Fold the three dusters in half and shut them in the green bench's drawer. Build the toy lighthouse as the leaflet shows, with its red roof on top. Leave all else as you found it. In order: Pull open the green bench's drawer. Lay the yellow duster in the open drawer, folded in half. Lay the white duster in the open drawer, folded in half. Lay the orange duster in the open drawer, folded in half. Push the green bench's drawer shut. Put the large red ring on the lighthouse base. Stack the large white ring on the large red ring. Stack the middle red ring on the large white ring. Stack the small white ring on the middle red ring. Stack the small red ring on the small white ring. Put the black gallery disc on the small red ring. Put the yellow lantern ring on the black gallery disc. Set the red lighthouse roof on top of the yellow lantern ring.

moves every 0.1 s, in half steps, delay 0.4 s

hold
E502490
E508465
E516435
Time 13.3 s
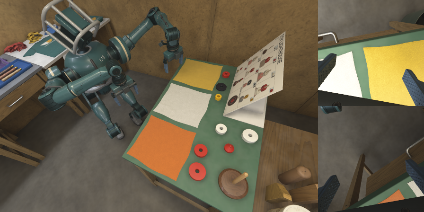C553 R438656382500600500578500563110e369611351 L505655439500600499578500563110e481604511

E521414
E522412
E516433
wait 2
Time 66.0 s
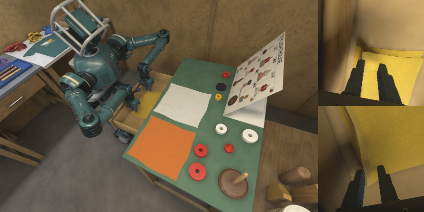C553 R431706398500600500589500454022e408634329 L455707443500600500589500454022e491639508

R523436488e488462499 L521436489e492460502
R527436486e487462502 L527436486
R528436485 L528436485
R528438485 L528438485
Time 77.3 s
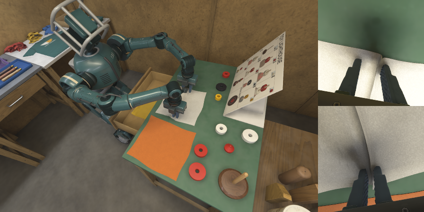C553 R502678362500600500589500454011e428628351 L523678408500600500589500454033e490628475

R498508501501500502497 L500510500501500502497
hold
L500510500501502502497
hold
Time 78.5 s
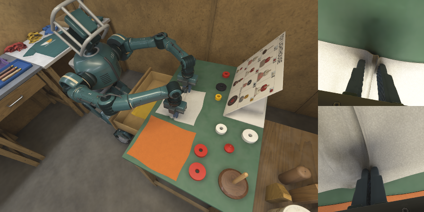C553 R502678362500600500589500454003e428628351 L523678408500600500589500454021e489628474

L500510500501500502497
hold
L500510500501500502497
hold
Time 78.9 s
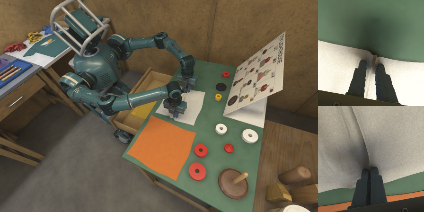C553 R502678362500600500589500454003e428628351 L523678408501600500589499454016e490628475

L499510503501500502497
hold
L498510501501500502497
hold
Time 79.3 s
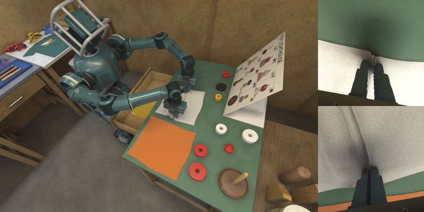C553 R502678362500600500589500454003e428628351 L523678408500600500589500454011e490628474

hold
hold
hold
L499510503501500502507
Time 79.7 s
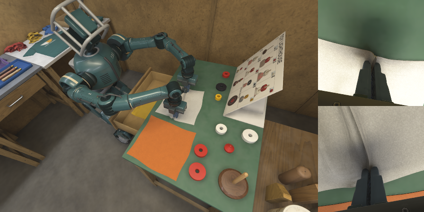C553 R502678362500600500589500454003e428628351 L523678408500600499589499454004e490628475

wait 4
R498508501501500502497 L498510501503500501504
hold
hold
R498508501501500502504
hold
hold
R498498501 L499500503
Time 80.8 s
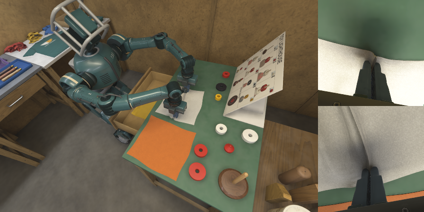C553 R502678362500600500589500454002e428628351 L523678408501600500589499454003e489628474

R498488501 L499492503
R498476501500500500500 L500480500
R498468501 L500470500
R500466500 L500466500
R500464500 L500464500
R500460500 L500462500
R498458501 L498460501
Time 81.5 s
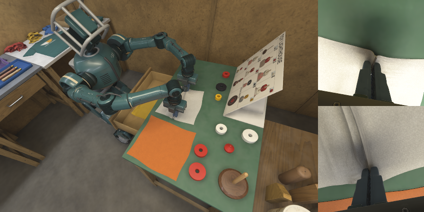C553 R502675362500600500589500454002e428626351 L523675408500600500589500454003e489627474

R495458503 L498458501
R493458504 L496456502
R491456505 L493458504
R489458505 L491458505e493474504
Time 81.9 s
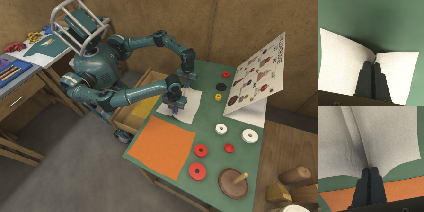C553 R502667362500600500589500454002e428623353 L523667408500600500589500454003e488624473

R486460507 L489458505
R484462508 L488460506
R484464508 L488464506
R486466507 L489464505
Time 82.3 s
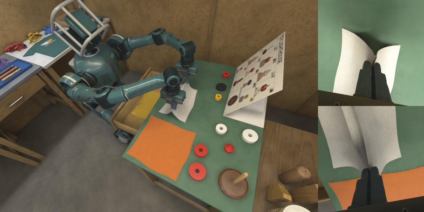C553 R500658363500600500589500454002e427618354 L522658408500600500589500454003e487620473

R486468507 L491468505
R488470506 L491472505
R489476505 L491476505
R491482505 L493480504
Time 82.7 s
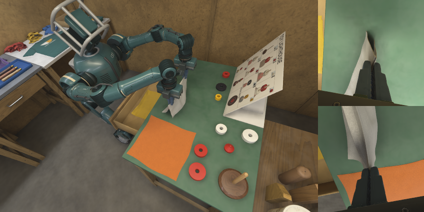C553 R498650364500600500589500454002e425614353 L520651410500600500589500454003e486615474

R495488503 L496488502
hold
L500500500
hold
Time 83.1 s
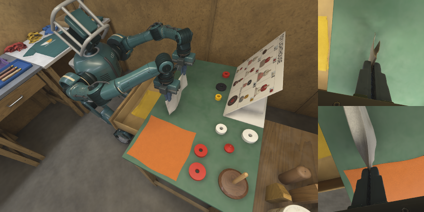C553 R495644366500600500589500454002e424611353 L518644411500600500589500454003e485612474

hold
hold
hold
hold
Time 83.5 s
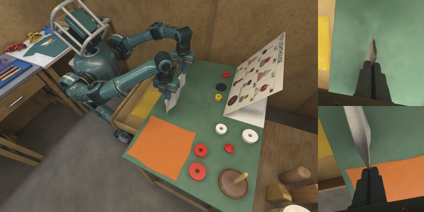C553 R494643366500600500589500454002e424610353 L517643411500600501589500454003e485611474

R498500501 L498500501
R491500505 L489500505
R480500510 L480500510
R472500515e478490475 L472500516
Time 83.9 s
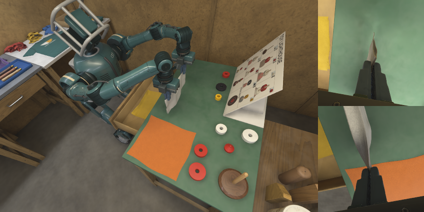C553 R494643366500600500589500454002e424610353 L517643411500600500589500454003e485611474

R466500517 L466500517e505494536
R463500519 L463500519e502492539
R461500520 L461500520e500488538
R457502522 L458502524e498484539
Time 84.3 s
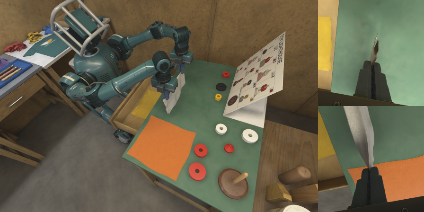C553 R491643368500600500589500454002e422610351 L515643412500600500589500454003e486612476

R456500523 L456500525e498486539
R452500525 L452502525e500494538
R450502526 L450504526e500498536
R452508525 L452508525
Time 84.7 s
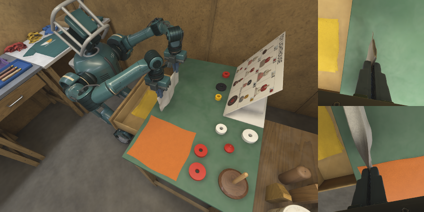C553 R484643372500600500589500454002e417608345 L507643416500600500589500454003e486610484

R456514523500500500500 L456512523500500500500
R463522519498500496500 L463522519498500496500
R468530516496500493500 L469530518496500493500
R477538512495500491500 L478540514495500491500
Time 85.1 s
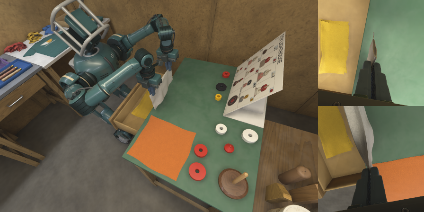C553 R473644377500600500589500454002e411608340 L496644422500600500589500454003e486608492

R484546508495500489500 L484546508495500489500
R491550505495500491500 L491550505495500491500
R495550503496500493500 L495548503495500494500e502514517
R498548501496500493500 L498548501495500496500
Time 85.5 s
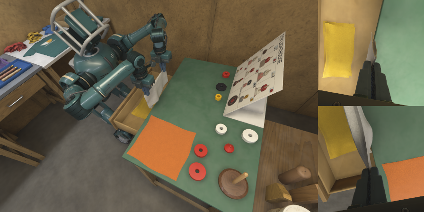C553 R466649381504600498589496454002e407609335 L489649426504600498589496454003e487609499

R500546500496500493500 L498546501497500495500
R502542499497500495500 L500542500497500495500
R502538499498500496500 L502538499497500495500e507524505
R500534500498500496500 L502534499497500495500
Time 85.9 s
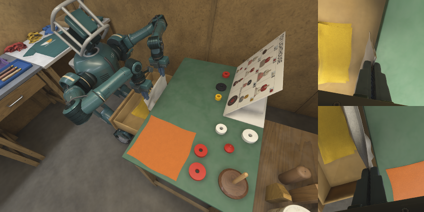C553 R464659382510599495588489454002e405612332 L487659427510599495588489454003e487613503

R500528500498500496500 L502528499
R500516500 L500516500498500496500
hold
hold
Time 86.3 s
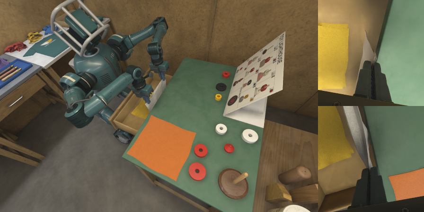C553 R464668382514599493588485455002e405616331 L487668426514599493588485455003e489617505

hold
hold
hold
hold
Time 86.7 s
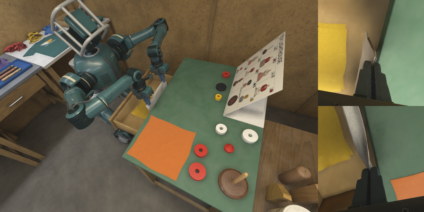C553 R464671382515599492588483455002e405618330 L487671426516598492587482455003e489619505

hold
hold
hold
hold
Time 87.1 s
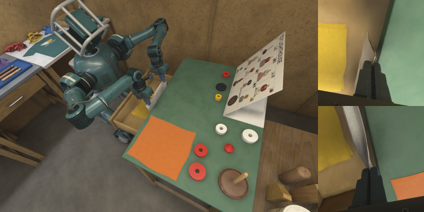C553 R464671382515599492588483455002e405618330 L487671426515598492587482455003e489619505

R500502500
R500506500 L500506500
R500514500 L500514500
R500518500 L501518502
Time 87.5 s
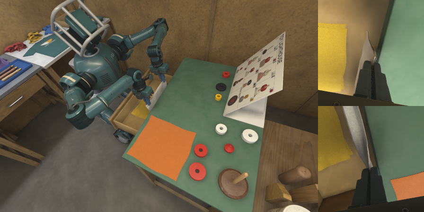C553 R464671382515599492588483455002e405618330 L487671426516598492587482455003e489619505

R500520500499500498500 L501520502
R500520500 L500522500
R498524501e498504496 L498524501
R497526499 L496524502
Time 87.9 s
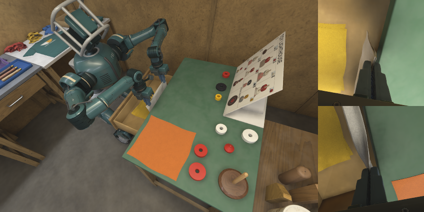C553 R464673382515599492588483455002e405618330 L487673426516598492587482455003e489620505

R496524502 L496524502
R493524504501500502500 L493526504
R489524505 L489526505501500502500
R486526507501500502500 L486524507502500504500
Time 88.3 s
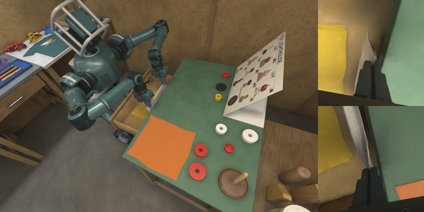C553 R464677382515598492588483455002e406620330 L487677427515598492587483455003e490622505

R482524509502500504500 L482522509502500504500
R479522511502500504500 L477524512502500504500
R475522513502500504500 L475524513502500504500
R475524513502500504500 L475522513502500504500
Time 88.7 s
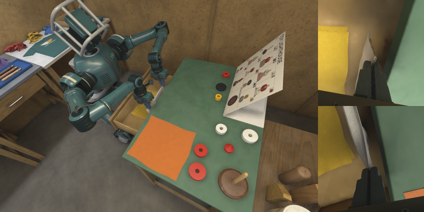C553 R462682382515599492588483455002e406622329 L486682427515599492587483455003e490625505

R475524513502500504500 L478522514502500504500
R475524513502500504500 L476524515502500504500
R475524513503500505500 L475524513503500505500
R475524513 L473524514e500504500
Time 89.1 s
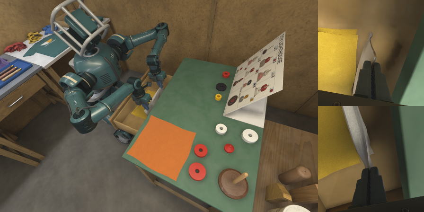C553 R458687385512599493588486455002e406624329 L481687430512599493588486454003e491627506

R473524514502500504500 L473524514502500504500
R473522514502500504500 L475520513502500504500
R475522513503500505500 L475522513503500505500
R475520513503500505500 L475520513503500505500
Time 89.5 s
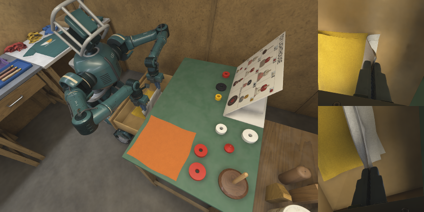C553 R452693388509599495588490454002e406627328 L475693433509599495588490454003e491629507

R475520513 L475520513
R477518512502500504500 L475518513502500504500
R477518512502500504500 L477518512502500504500
R477518512502500504500e504504503 L479518511502500504500
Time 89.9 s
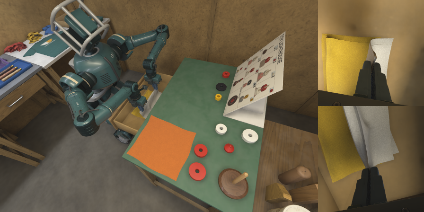C553 R447697390507600496589492454002e406629328 L471697435507600497588493454003e491631507

R479516511502500504500 L479516511502500504500
R480514510502500504500 L481516512502500504500
R482514509502500504500 L482514509502500504500
R484514508 L484514508
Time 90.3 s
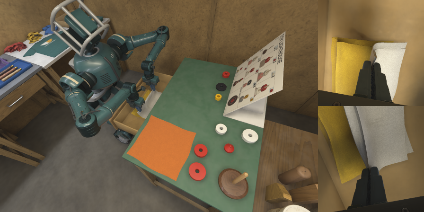C553 R442701393504600498589496454002e407632328 L465701438504600498589496454003e491633507

R484514508501500502500 L484512508501500502500
R486512507502500504500 L486510507501500502500
R488510506 L488508506501500502500
L493506504501500502500
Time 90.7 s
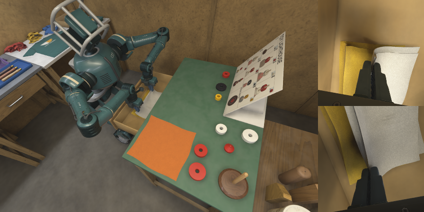C553 R438704395501600499589498454002e407633328 L461705440501600499589498454003e491635507

hold
hold
hold
hold
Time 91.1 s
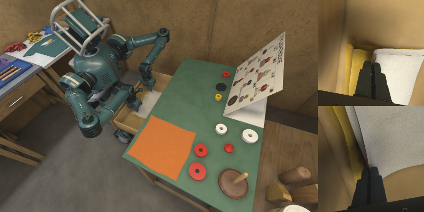C553 R435707397500600500589500454002e408635328 L458707442500600500589500454003e491637507

R500500500500500500520 L500500500500500500519
hold
hold
hold
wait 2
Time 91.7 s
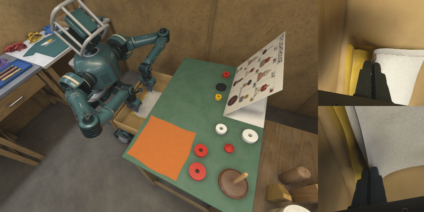C553 R435707397500600500589500454005e408635328 L458707442500600500589500454005e491637507

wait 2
R500482500 L500482500
R500462500 L500462500
R502446499 L504446498e496464502
R505438497 L505440497
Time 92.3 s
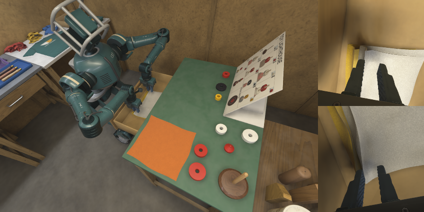C553 R435707397500600500589500454022e408635328 L458707442500600500589500454022e491637507

R512432494 L511432495
R518428491 L516428492
R521426489 L523426488
R525428487 L525428487
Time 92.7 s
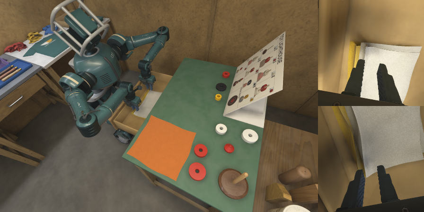C553 R435700397500600500589500454022e407631328 L458700441500600500589500454022e491633508

R525432487 L525434487
R523438488e491468505 L523440488
R520448490e492472506 L520448490e494472496
R514458493 L516458492
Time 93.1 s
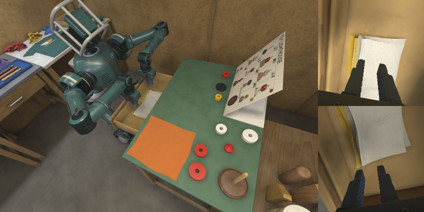C553 R438687395500600500589500454022e405624328 L461687440500600500589500454022e490626509

R509476495 L509474495
L504492498
R500500500
hold
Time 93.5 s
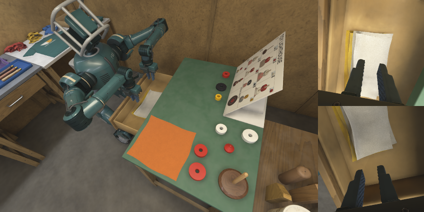C553 R443672392500600500589500454022e403617329 L466672437500600500589500454022e488620509

hold
B500498500
B500493500
B500488500
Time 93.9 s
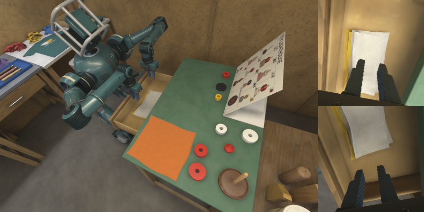C553 R444669392500600500589500454022e403616329 L467669437500600500589500454022e488618509

B500483500
B500478500
B500474500
B500470500
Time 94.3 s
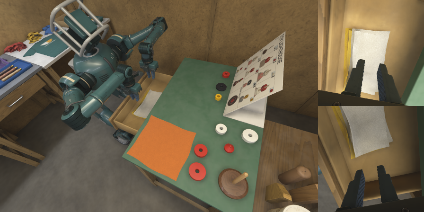C553 R443669390500600500589500454022e402616328 L467669435500600500589500454022e488618508

B500467500
B500465500
B500464500
B500463500
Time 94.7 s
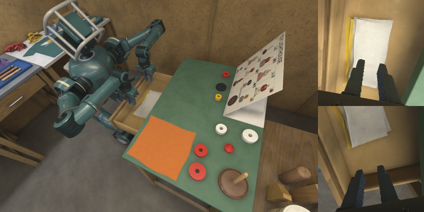C553 R439669382500600500589500454022e398616320 L462669427500600500589500454022e484618500

B500462500
B500462500
B500463501
B500464501
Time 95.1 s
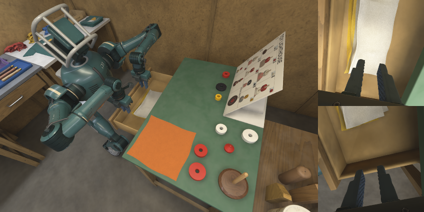C553 R432669368500600500589500454022e392616307 L455669413500600500589500454022e477618487

B500467500
B500470500
B500474500
B500478500
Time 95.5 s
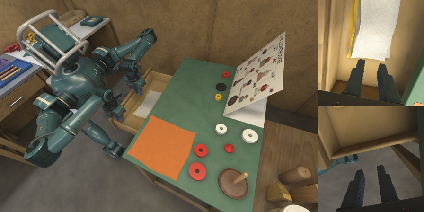C553 R425669354500600500589500454022e384616293 L448669399500600500589500454022e470618473

B500482500
B500487500
B500492500
hold
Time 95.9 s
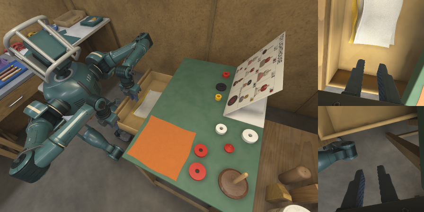C553 R419669343500600500589500454022e379616282 L442669388500600500589500454022e464618462

hold
R502500499500500500538 L502500499500500500538
R512500489 L512500489
R525500478 L526500480
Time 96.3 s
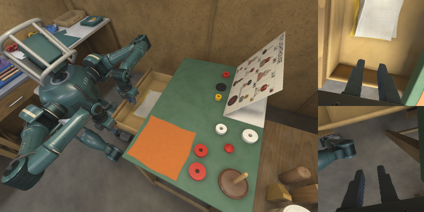C553 R417669339500600500589500454022e376616276 L440669384500600500589500454022e461618456

R536500470 L537500472
R542500467 L544500466
R546500463 L547500460
R551500458 L552500457
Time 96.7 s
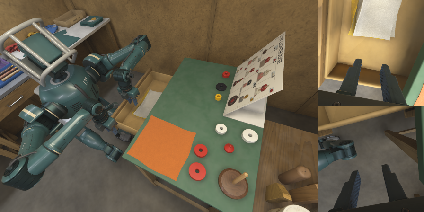C553 R418669338500600500589500454037e376616276 L441669383500600500589500454031e461618456

R558500455 L558500455
R559500452 L560500451e502498456
R562500450 L562500450e500496453
R564500449 L565498447e500500451
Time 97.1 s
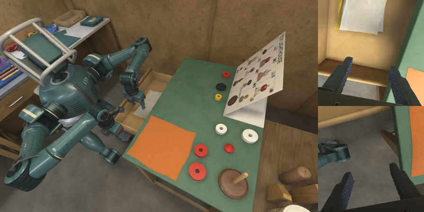C553 R426669332500600500589500454060e376618276 L450669376500600500589500454060e462620450

R564500449499500498500 L565500447499500498500e499504446
R563500447 L566502448e497502441
R562500450 L564502449
R559504454 L561504453
